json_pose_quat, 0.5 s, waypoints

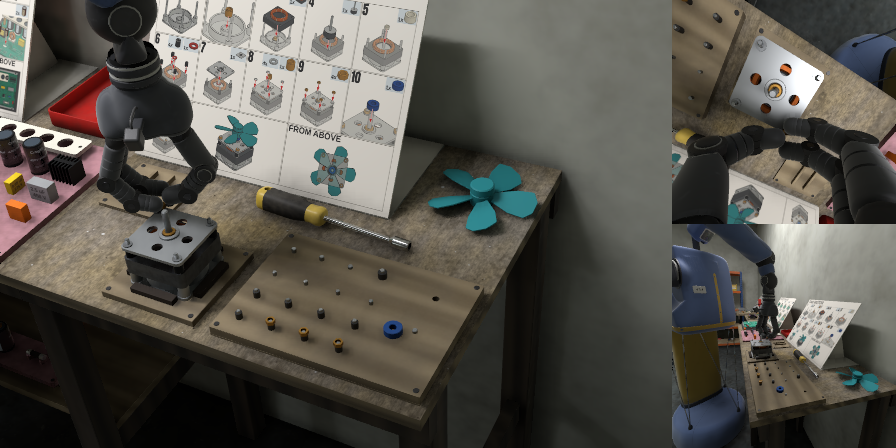R 603 61 66, 0 -1 -100, -99 12 0, 0, tips 0 -10 158, 15 9 159, -15 5 157. Camera 787 -917 766, 2 79 -62, 99 -9 -7
{"arm": {"position": [0.603, 0.061, 0.066], "rotation": [0.005, 0.663, -0.749, 0.001], "gripper": 0.000, "thumb": [0.000, -0.010, 0.158], "index": [0.015, 0.009, 0.159], "middle": [-0.015, 0.005, 0.157]}}

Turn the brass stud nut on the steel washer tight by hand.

{"arm": {"position": [0.607, 0.060, 0.065], "rotation": [0.003, 0.308, -0.952, 0.001], "thumb": [0.000, -0.004, 0.155], "index": [0.015, 0.003, 0.157], "middle": [-0.015, 0.003, 0.157]}}
